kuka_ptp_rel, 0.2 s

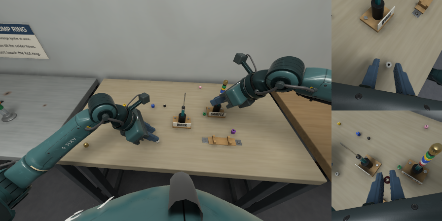R joints 88 55 -91 114 -102 50 16, 506 -132 135, 43 46 -78, 72 -69 -1, 13. L joints 27 36 -36 123 -124 81 -10, 410 79 46, 25 -52 -81, -90 -44 0, 30. Torso joints 403. Base. Head 5 45. Camera 110 7 473, 70 6 -71, 9 -100 0

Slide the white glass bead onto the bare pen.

R: PTP_REL {A1 3.06, A2 -4.09, A3 0.95, A4 0.82, A5 2.20, A6 2.63, A7 1.20}
R: GRIP(8.4)
L: PTP_REL {A1 -1.55, A2 1.29, A3 0.39, A4 0.92, A5 0.13, A6 -1.05, A7 -0.68}
